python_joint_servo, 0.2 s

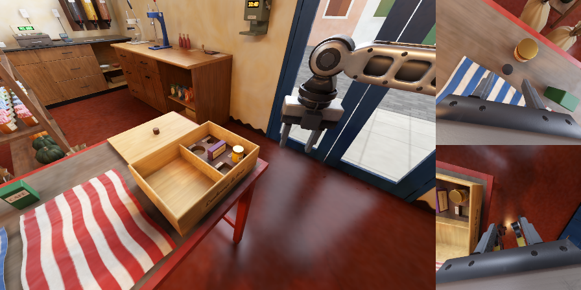R joints 105 42 -97 98 101 -91 68, 458 -183 1002, 0 0 -100, -22 -98 0, 52. L joints 126 122 -112 94 56 -83 43, 214 707 912, 14 38 -91, 94 -34 0, 59. Torso joints 392. Base. Head 3 40. Camera 125 4 1274, 76 4 -64, 5 -100 0
right.servo_j([1.826, 0.735, -1.700, 1.707, 1.761, -1.589, 1.182])
right.gripper.move(0.052)
left.servo_j([2.200, 2.134, -1.949, 1.642, 0.969, -1.450, 0.758])
left.gripper.move(0.059)
torso.move(0.392)
base.move(0.000, 0.000, 0.000)
head.move(0.052, 0.700)

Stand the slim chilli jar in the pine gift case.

left.servo_j([2.201, 2.134, -1.955, 1.636, 0.969, -1.442, 0.756])
head.move(0.053, 0.703)
